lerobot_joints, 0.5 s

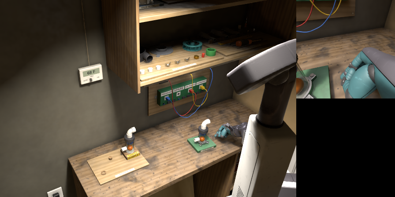R joints 13 74 82 48 -40 -14, 717 -19 32, 16 60 -78, 97 -25 0, 0, tips 22 45 80, 18 50 119, 6 37 88, -9 31 78, -20 32 71. Torso joints 695. Base. Camera -612 549 1160, 84 -10 -53, -11 -99 0
{"j1.pos": 13.2, "j2.pos": 73.8, "j3.pos": 82.1, "j4.pos": 48.3, "j5.pos": -40.2, "j6.pos": -13.8, "grip.pos": 0, "thumb_x.pos": 21.5, "thumb_y.pos": 45.0, "thumb_z.pos": 79.8, "index_x.pos": 17.7, "index_y.pos": 49.5, "index_z.pos": 119.2, "middle_x.pos": 6.3, "middle_y.pos": 37.0, "middle_z.pos": 87.7, "ring_x.pos": -8.9, "ring_y.pos": 31.1, "ring_z.pos": 78.2, "little_x.pos": -19.6, "little_y.pos": 32.0, "little_z.pos": 71.1, "t1.pos": 695.5, "forward.pos": 0.0, "left.pos": 0.0, "turn_left.pos": 0.0}

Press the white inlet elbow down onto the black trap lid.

{"j1.pos": 19.4, "j2.pos": 80.6, "j3.pos": 89.2, "j4.pos": 52.7, "j5.pos": -47.4, "j6.pos": -9.7, "grip.pos": 0, "thumb_x.pos": 21.8, "thumb_y.pos": 45.8, "thumb_z.pos": 79.7, "index_x.pos": 17.3, "index_y.pos": 49.5, "index_z.pos": 119.1, "middle_x.pos": 6.5, "middle_y.pos": 36.5, "middle_z.pos": 86.6, "ring_x.pos": -8.5, "ring_y.pos": 31.0, "ring_z.pos": 78.4, "little_x.pos": -19.2, "little_y.pos": 32.1, "little_z.pos": 71.1, "t1.pos": 695.5, "forward.pos": 0.0, "left.pos": 0.1, "turn_left.pos": 0.0}
